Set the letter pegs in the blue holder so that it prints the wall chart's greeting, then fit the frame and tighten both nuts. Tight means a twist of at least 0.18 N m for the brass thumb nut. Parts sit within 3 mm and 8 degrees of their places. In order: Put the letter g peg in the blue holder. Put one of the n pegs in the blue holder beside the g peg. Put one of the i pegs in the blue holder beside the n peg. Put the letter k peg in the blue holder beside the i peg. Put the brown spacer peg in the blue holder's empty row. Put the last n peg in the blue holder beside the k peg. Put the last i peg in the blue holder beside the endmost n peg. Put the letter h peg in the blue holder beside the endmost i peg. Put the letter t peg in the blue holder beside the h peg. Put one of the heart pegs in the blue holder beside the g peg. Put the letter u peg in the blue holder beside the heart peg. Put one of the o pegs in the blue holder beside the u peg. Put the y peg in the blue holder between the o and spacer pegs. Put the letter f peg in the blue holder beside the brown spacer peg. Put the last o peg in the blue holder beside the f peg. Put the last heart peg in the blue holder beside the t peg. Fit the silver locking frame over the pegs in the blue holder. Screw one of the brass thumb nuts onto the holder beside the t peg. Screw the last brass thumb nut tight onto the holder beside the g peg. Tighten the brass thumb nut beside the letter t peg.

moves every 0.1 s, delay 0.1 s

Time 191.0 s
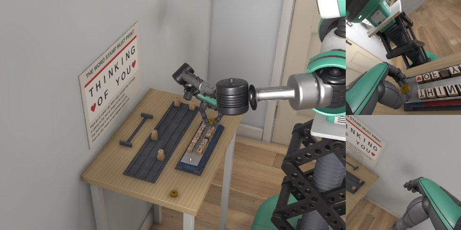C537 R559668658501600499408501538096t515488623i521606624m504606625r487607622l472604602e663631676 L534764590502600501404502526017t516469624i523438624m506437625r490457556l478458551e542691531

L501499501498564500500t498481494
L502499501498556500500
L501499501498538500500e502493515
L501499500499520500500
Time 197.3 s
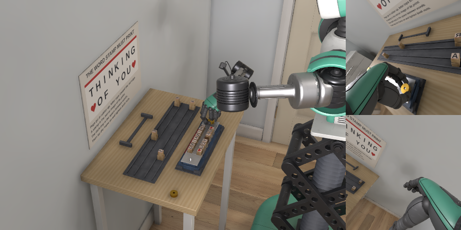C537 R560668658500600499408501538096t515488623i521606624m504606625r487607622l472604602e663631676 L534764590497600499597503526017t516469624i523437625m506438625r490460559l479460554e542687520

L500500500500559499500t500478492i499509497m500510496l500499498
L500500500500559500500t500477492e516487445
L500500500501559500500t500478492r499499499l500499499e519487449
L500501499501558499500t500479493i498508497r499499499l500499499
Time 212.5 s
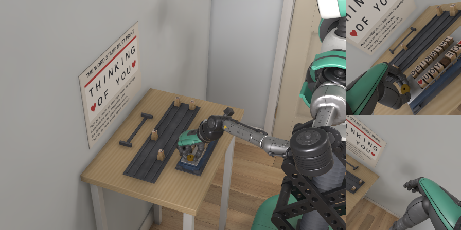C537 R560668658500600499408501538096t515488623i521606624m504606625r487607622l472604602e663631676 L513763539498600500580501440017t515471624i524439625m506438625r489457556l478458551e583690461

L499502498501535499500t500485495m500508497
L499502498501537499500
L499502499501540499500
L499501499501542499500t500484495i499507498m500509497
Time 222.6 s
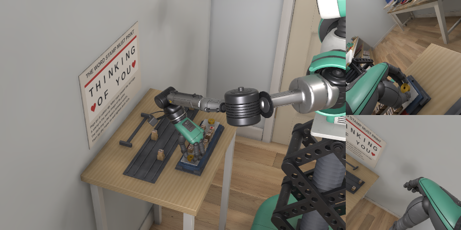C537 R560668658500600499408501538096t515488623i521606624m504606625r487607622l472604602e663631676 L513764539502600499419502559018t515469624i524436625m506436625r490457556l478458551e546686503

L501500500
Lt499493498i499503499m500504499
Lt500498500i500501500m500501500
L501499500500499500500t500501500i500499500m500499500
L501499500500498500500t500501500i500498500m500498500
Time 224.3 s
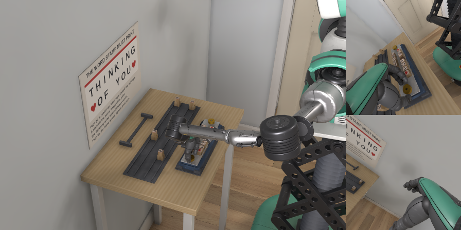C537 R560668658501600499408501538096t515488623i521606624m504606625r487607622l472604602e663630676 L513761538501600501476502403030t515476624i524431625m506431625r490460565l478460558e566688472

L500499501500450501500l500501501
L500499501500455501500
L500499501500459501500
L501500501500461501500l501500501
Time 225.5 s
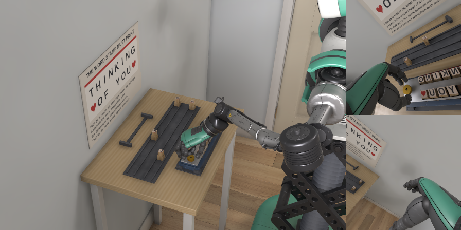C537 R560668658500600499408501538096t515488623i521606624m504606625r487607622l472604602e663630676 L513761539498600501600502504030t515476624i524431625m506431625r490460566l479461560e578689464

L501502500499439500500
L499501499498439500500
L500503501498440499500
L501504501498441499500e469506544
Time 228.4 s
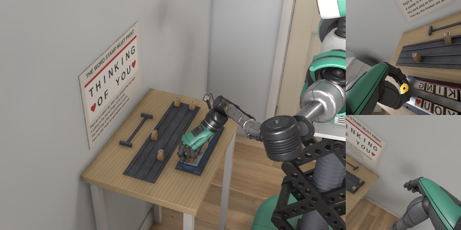C537 R560668658500600499408501538096t515488623i521606624m504606625r487607622l472604602e663631676 L513764539498600499597502524016t516469624i523438625m507437625r490460558l478459552e569688470

L500501500501551500500
L500501500501545500500t499481494m499510496r499499499
L500501499501540500500
L499501499501538499500t499482494i499506498m499509496r500498499
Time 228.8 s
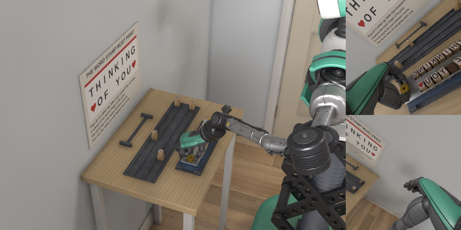C537 R560668658500600499408501538096t515488623i521606624m504606625r487607622l472604602e663631676 L513764539498600500586502449016t515469624i523439625m506437625r490458556l478458551e584690461

L499501499501537499500
L499501499501536499500t499483494
L499501500501536500500t499482494
L499501500501540499500t499481493m500510496
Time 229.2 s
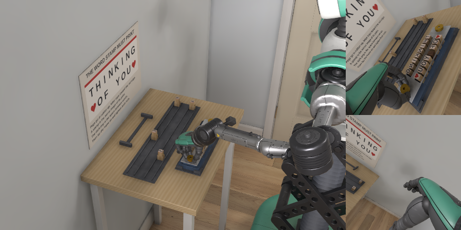C537 R560668658500600499408501538096t515488623i521606624m504606625r487607622l472604602e663631676 L513764538499600501556501417016t515469624i523439625m506437625r490457556l478458551e583690462

L499500500501545499500t499480493i499507498
L499500500501549499500e464494522
L499500501501553499500
L499500501500557499500
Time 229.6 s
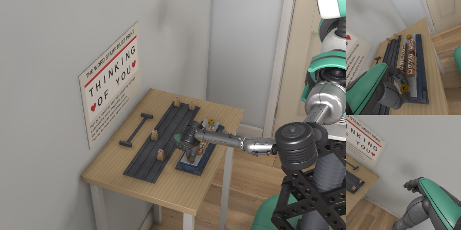C537 R560668658500600499408501538096t515488623i521606624m504606625r487607622l472604602e663631676 L513764538500600502490502401016t515469624i523439625m506437625r490457556l478458551e569688470

L500500501500559499500
L500500502500559499500e460498545
L500500502500559498500
L500499502499559499500
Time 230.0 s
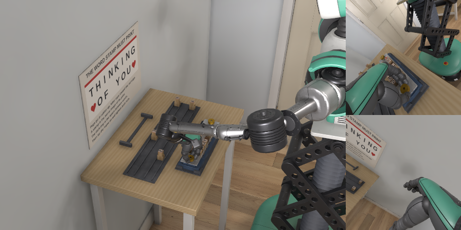C537 R560668657500600499408501538096t515488623i521606624m504606625r487607622l472604602e663631676 L513764538501600502421502439016t515469624i523439625m506437625r490457556l478458551e554687487

L500499502499559499500t499481493i499506498e477497541
L501499502499559499500
L501499502499559499500
L501499502499552499500e492494520
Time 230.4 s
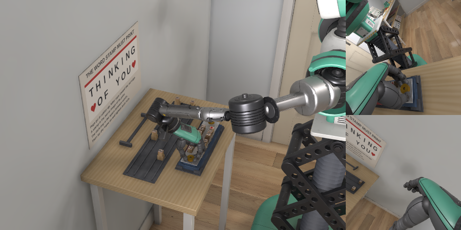C537 R559668658501600499408501538096t515488623i521606624m504606625r487607622l472604602e663630676 L513764538502600501401502516016t515469624i523438625m506437625r490457556l478458551e547686500

L501499501499537500500
L501499501499521500500
hold
hold
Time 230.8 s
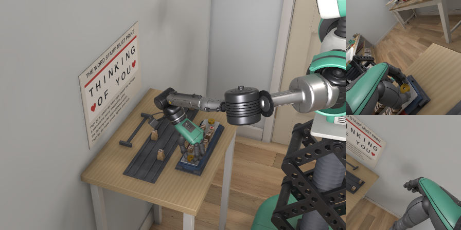C537 R560668658501600499408501538096t515488623i521606624m504606625r487607622l472604602e663631676 L513764539502600499419502558017t515469623i523438625m506437625r490457556l478458551e546685503

Lt498484495i499506498m499509497
L501498501t499493498i500502499m500504499
L501498501500498500500t500501500i500499500m501500500
L501498501500493500500t500501500i500499500m500499500
L501497500500474500500t500501500i500498500m500498500
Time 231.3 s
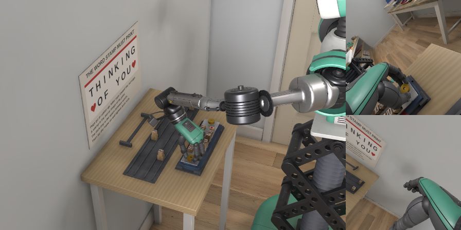C537 R559668658501600499408501538096t515488623i521606624m504606625r487607622l472604602e663631676 L513764539502600499419502558018t515470624i524437625m506436626r490457556l478458551e546685503

L501496500500454500500t500502500i500498500m500498499e505504487
L500495499500442500500t500503500i500497500m500497500e509504478
L500495499500440500500e514503470
L501496499500440500500m500498500r500501501l500501501e520501463
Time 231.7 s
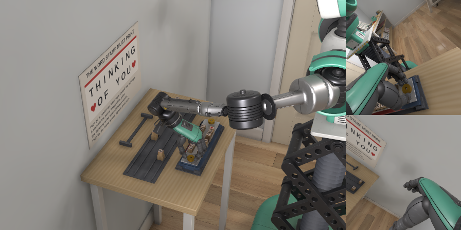C537 R560668658500600499408501538096t515488623i521606624m504606625r487607622l472604602e663631676 L513762539502600500400502508024t515473624i524435625m507433625r490457556l478458551e547686498

L501496499500440501500t500501500i500498500r500501502l500500503e527499457
L501498499500439501500r500502506l500501504e533500454
L501499500500439501500t500501500r500501504
L500500500501439500500i500499500r500501506l501502505
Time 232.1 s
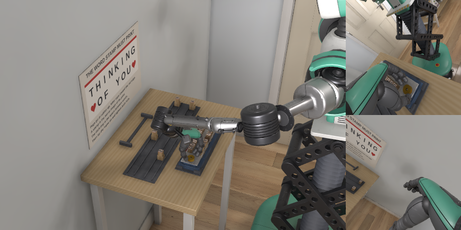C537 R560668658501600499408501538096t515488623i521606624m504606625r487607622l472604602e663631676 L513761539501600501427502431028t515474624i524432625m507431625r490458558l478459554e557686482

L500500500501440501500r500501505l501502503
L501500500501444501500l501501503
L501499501500447501500
L501499501500452501500l500500501
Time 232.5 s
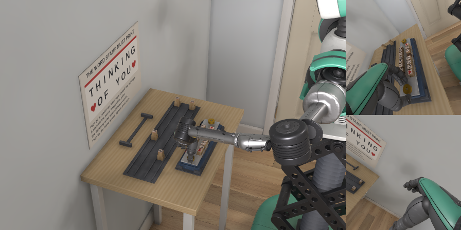C537 R560668658501600499408501538096t515488623i521606624m504606625r487607622l472604602e663631676 L513761538500600502510502401029t515475624i524431625m507431625r490460565l479461558e577689465

L500499501500457502500l500500501
L500499501500461502500
L500499501500463501500r500500501
L501499501500463501500
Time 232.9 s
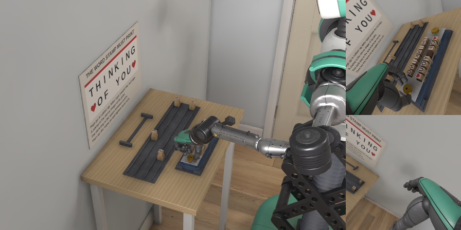C537 R560668658501600499408501538096t515488623i521606624m504606625r487607622l472604602e663631676 L513761538499600501559501419029t515475624i524431625m507431625r490460565l479461559e583689461

L501499501500462501500
L500499501500460501500
L499499501500455501500
L499500501500450501500
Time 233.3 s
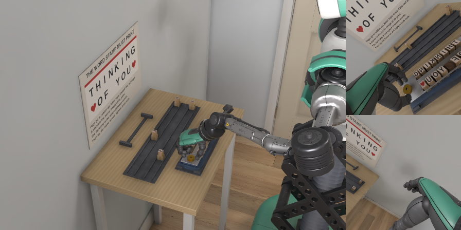C537 R560668658500600499408501538096t515488623i521606624m504606625r487607622l472604602e663631676 L513761539498600501595502467029t515475624i524431625m507431625r490460566l479461560e581689462

L500500501499445501500e456497527
L500500500499442500500
L500500500498440500500e448494544
L501502500498439500500
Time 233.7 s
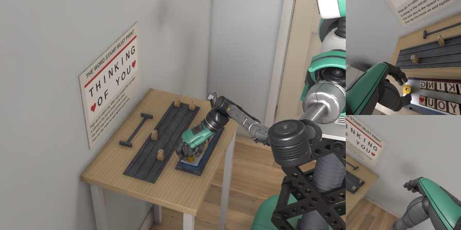C537 R560668658500600499408501538096t515488623i521606624m504606625r487607622l472604602e663630676 L513761539498600501594502533029t515475624i524431625m507431625r490460566l479461560e569689470

L500503501498439500500e459497548
L501504501499442499500
L500504501499456499500
L501505500499473499500
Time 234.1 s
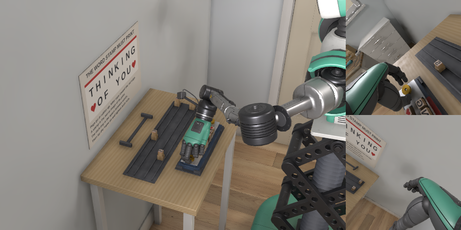C537 R560668658501600499408501538096t515488623i521606624m504606625r487607622l472604602e663630676 L513763539498600499539502592029t515475624i524431625m507431625r490460566l479461560e553688488

L501503500499487499500
hold
hold
hold
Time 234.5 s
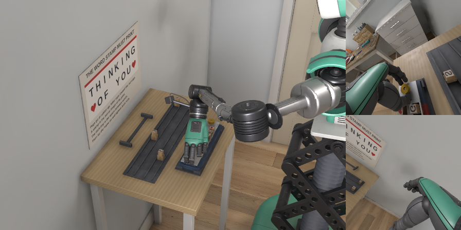C537 R560668658500600499408501538096t515488623i521606624m504606625r487607622l472604602e663630676 L513764539499600498514503599029t515475624i524431625m507431625r490460566l479461560e550690493

Lt500499500i500501500m500502500
Lt500497500i500504500m500505500
hold
Lt500497500i500504500m500505500
Lt500497500i500504500
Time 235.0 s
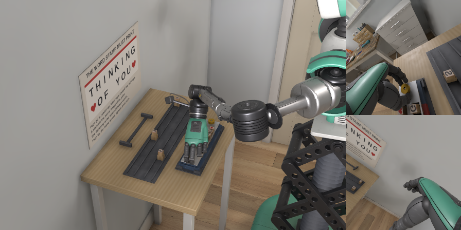C537 R560668658501600499408501538096t515488623i521606624m504606625r487607622l472604602e663630676 L513764539499600497514503599023t515473624i524435625m507435625r490460566l479461560e550690493

Lm499500500
Lt500493498i499502499m500504498r500500499l500500499
Lt501484495i499506498m499509496r500500497l500500497
L500500500500501500500t502480493i498509497m500511495l501500497
L500500499500510500500r500500497
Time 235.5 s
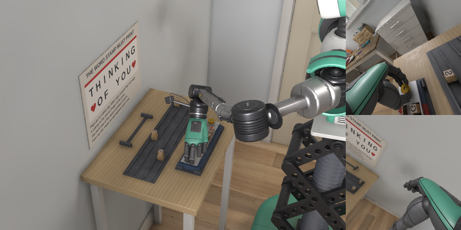C537 R560668658501600499408501538096t515488623i521606624m504606625r487607622l472604602e663630676 L513764539500600497515503599018t515470623i524437625m506437625r491460564l479461558e550690493

L500499499500523500500t502480494i499510497m500511496r500500497l501499498e507494487
L501500499500538500500l501500498
L501500499500550500500r500500497l500500498
L500500499500556499500t501478493i498510497r499500497l500500498
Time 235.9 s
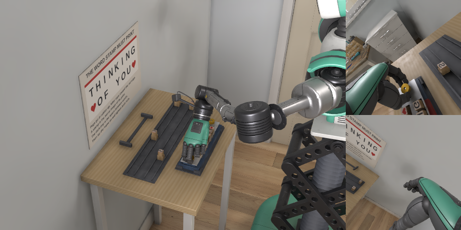C537 R560668658501600499408501538096t515488623i521606624m504606625r487607622l472604602e663631676 L513764539499600498551503586017t516470624i524437625m506438625r491460561l479460555e555688485

L500500499500558499500t501478492m499511496l500500498e538497457
L500500500501558500500t500477491i498511496m499511495r500499497l500499498
L500500500501558500500t500478492i498510497m499510496r500499498l500499498
L500500499501556500500t500480493m500509496
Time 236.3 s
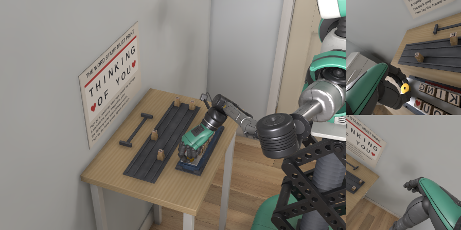C537 R560668658500600499408501538096t515488623i521606624m504606625r487607622l472604602e663631676 L513764539498600499597502523017t517470624i524437625m506439625r490460558l479460553e572689468

L500501499501553500500t499481493i499509497r500499499l500499499
L500501500501547500500t499482494
L500501500501541499500m500508496r500499499l500499499
L500501500501538499500r499499499
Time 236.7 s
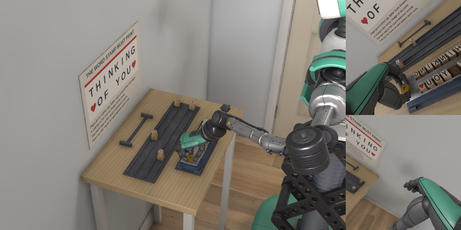C537 R560668658500600499408501538096t515488623i521606624m504606625r487607622l472604602e663631676 L513764539498600500589502454017t516470624i524437625m506438625r490459557l478459551e583690461

L500501499501537500500
L500501499501536500500
L500501500501536499500t500481493m500509496r500499500
L500501500500538499500
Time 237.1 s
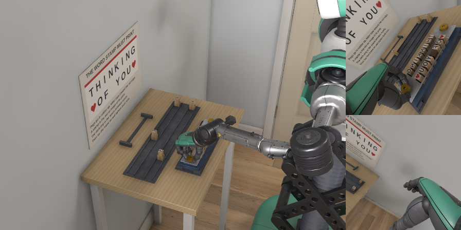C537 R560668658500600499408501538096t515488623i521606624m504606625r487607622l472604602e663631676 L513764538498600501560502420017t516470624i524437625m506438625r490458556l478458551e583690461

L500501500500542499500
L500500500501547499500t500480493i498510497m500510496e469496518
L500500500501552499500
L500500500500556499500
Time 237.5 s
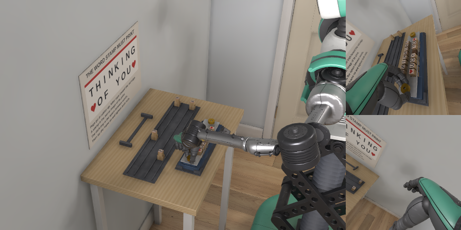C537 R560668658500600499408501538096t515488623i521606624m504606625r487607622l472604602e663631676 L513764538500600502498502400017t516469623i524437625m506438625r490457556l478458551e571688469

L500500501500558499500e457497539
L500500501500559499500
L500499501500559499500e463499545
L501499501499559499500
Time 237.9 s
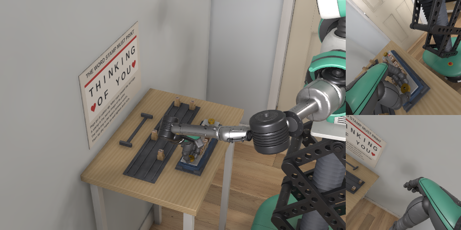C537 R560668658500600499408501538096t515488623i521606624m504606625r487607622l472604602e663631676 L513764538501600503427503432017t516470623i524437625m506438625r490457556l478458551e555688484

L501499501499559499500e475497542
L500499501499558500500t499481494m500509497
L500499501499558500500
L501499500499558500500e490493523
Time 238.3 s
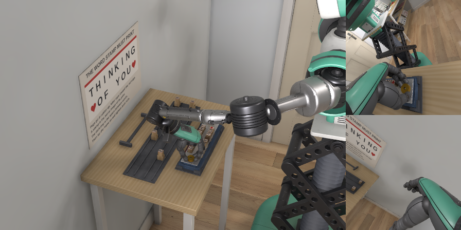C537 R559668658500600499408501538096t515488623i521606624m504606625r487607622l472604602e663630676 L513764539502600502400502496017t516470623i524437625m506438625r490457556l478458551e548687496

L500499500498546499500
L500499500498529500500t498482494i498508497m500508497
L500499500499513500500
L500499500499505500500t498485495i498507498m500507497
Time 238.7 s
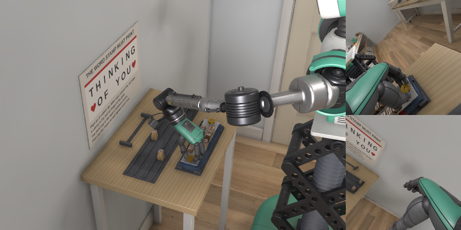C537 R560668658501600499408501538096t515488623i521606624m504606625r487607622l472604602e663630676 L513764539502600499418502558017t516470624i524437625m506438625r490457556l478458551e546685502

Lt498489497i499505499m501505498
hold
Li499506498
Lt499493498i500504499m500504499
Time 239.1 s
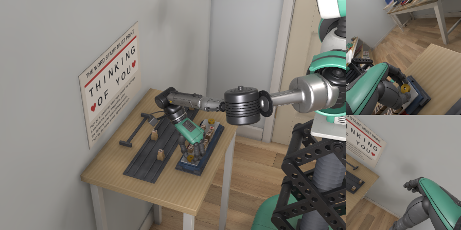C537 R560668658500600499408501538096t515488623i521606624m504606625r487607622l472604602e663630676 L513764539502600498419503559018t515470624i523437625m507437626r490457556l478458551e546685503

L500499500500499500500t500499500i500501500m499501500
Lt500501500i500499500m499499500
L500499500500497500500t500501500i499498500m500499500
L500498500500488500500t500501500i500497500m500498500
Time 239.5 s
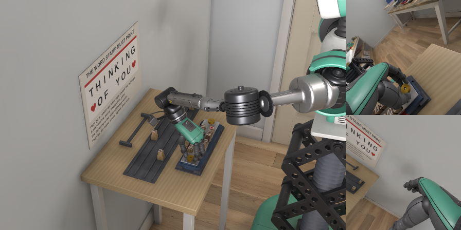C537 R560668658500600499408501538096t515488623i521606624m504606625r487607622l472604602e663630676 L513764539502600498419503558021t515472624i524436625m506436626r490457556l478458551e546685503

L500497500500468501500t500502500i500497500m500497500
L501496499500450501500t500503500i500497500m500497500e507503483
L501496498500441500500m500496500r500501502l500501501e511502475
L500495499501439500500m500497499r500501504l501503503e515502468
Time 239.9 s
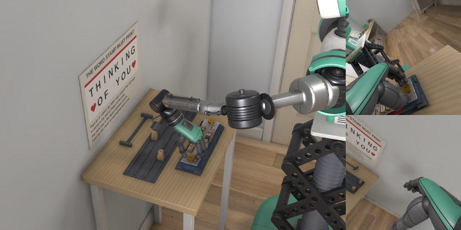C537 R560668658500600499408501538096t515488623i521606624m504606625r487607622l472604602e663630676 L513763539502600499403502523026t514474624i523433625m506433626r490457556l478458551e547686500

L500496499501439500500l500501504e522500461
L501496500500439501500i501499500r500501506l500501503
L501498500500439501500l500500506
L501500500501439501500r500501505
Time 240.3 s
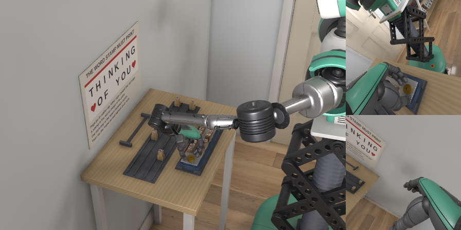C537 R559668658500600499408501538096t515488623i521606624m504606625r487607622l472604602e663630676 L513761539502600501418502442029t514475624i523431625m506431625r490459561l478460554e555686485

L501500499501439501500r500500502
L501499499501441501500r500500502l501500501
L501499500501446501500
L501499501501451501500
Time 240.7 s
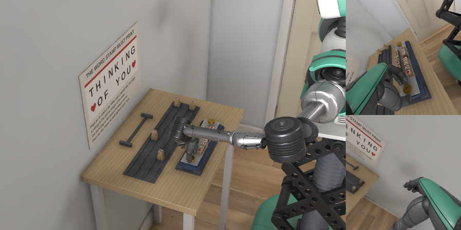C537 R560668658501600499408501538096t515488623i521606624m504606625r487607622l472604602e663630676 L513761538500600501489501401030t514475624i524431625m506431625r490459565l478461559e571688469

L501500501500455501500
L500499501500459501500
L500499501500461501500
L500499501500462501500
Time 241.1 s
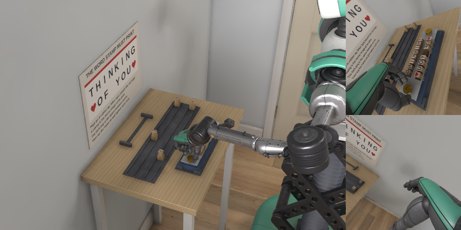C537 R560668658501600499408501538096t515488623i521606624m504606625r487607622l472604602e663630676 L513761538499600501556501417030t514475624i524431625m506431625r490459566l479461559e584689461

L501499501500462501500
L500499501500462501500
L500499501500460501500
L500499501500455501500
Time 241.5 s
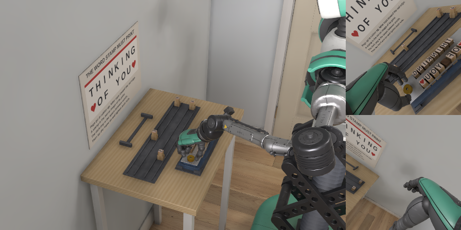C537 R560668658500600499408501538096t515488623i521606624m504606625r487607622l472604602e663630676 L513761538499600501590502457030t514475624i524431625m506431625r490459566l479461559e583689461

L500499501499449501500e465497518
L500500501499444501500
L499499501499441501500e447492540
L501502500499440500500
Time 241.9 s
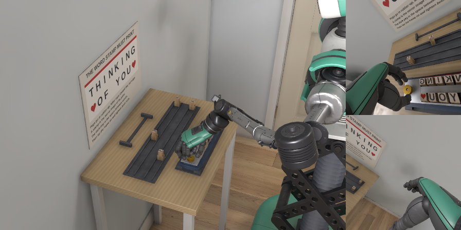C537 R560668658500600499408501538096t515488623i521606624m504606625r487607622l472604602e663630676 L513761539498600501599502517030t514475624i524431625m506431625r490459566l479461559e572688467

L500501500498439500500e453495550
L501504500498439499500
L500504501498442499500
L501505501499457499500
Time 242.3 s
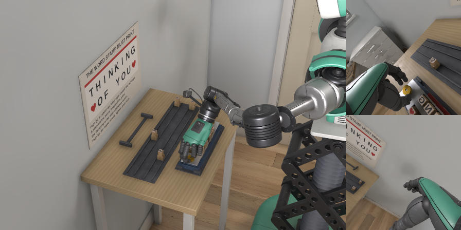C537 R560668658500600499408501538096t515488623i521606624m504606625r487607622l472604602e663630676 L513762539498600499544502590030t514475624i524431625m506431625r490459566l479461559e552688489

L501504501499475499500e490503517
L501503500500489499500
L501500500500496499500
hold
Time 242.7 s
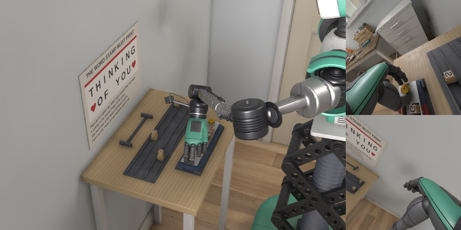C537 R560668658501600499408501538096t515488623i521606624m504606625r487607622l472604602e663631676 L513764539499600498513502599030t514475624i524431625m506431625r490459566l479461559e550689493

hold
hold
Lt501496500i500505500m500504500
hold
Lt500496500i500505500m500504500
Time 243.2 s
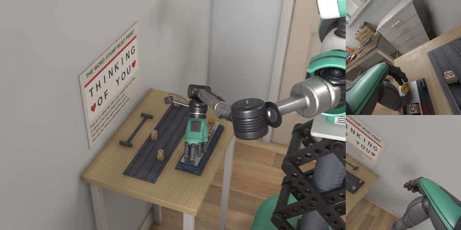C537 R560668658500600499408501538096t515488623i521606624m504606625r487607622l472604602e663631676 L513764539500600498512502599026t515474624i524433625m506432625r490459566l479461559e550689494

Lt500497500i500504500m500505500
Lt500497500
Lt501490497i499505498m500504498r500500499l500500499
L500500500t502479492i498510496m500509495r500500497l500500497
Lt503474490i498512496m500512495
